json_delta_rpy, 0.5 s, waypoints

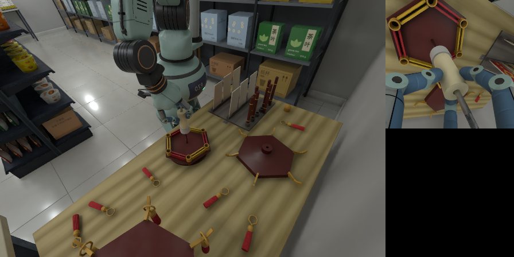R 212 -275 179, 10 37 -92, 25 89 38, 27, tips 0 -19 144, 18 13 148, -19 13 148. Base. Camera 544 -612 562, -47 55 -69, 81 59 -8

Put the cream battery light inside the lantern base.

{"arm": {"position": {"x": -0.9, "y": -2.5, "z": -67.9}, "rotation": {"roll": 5.5, "pitch": -1.8, "yaw": 0.0}, "grip": 0.08, "thumb": {"thumb_x": 0.0, "thumb_y": 1.3, "thumb_z": 0.6}, "index": {"index_x": -8.1, "index_y": -7.2, "index_z": -4.1}, "middle": {"middle_x": 7.7, "middle_y": -6.4, "middle_z": -4.0}}}
